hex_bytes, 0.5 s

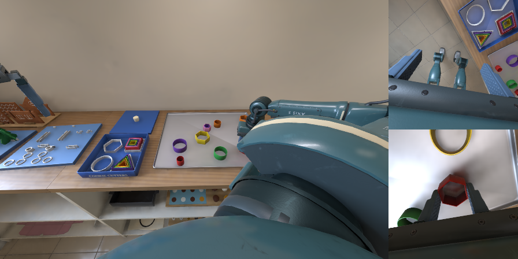R 241 447 412, 0 100 0, 97 0 -24, 47. L -385 157 211, 0 100 0, 70 0 72, 110. Base. Head -46 40. Camera 480, 0 64 77, 100 0 0

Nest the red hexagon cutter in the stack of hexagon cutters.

92D5C957F7F480C90D9A4800800800800800800000800800800800800
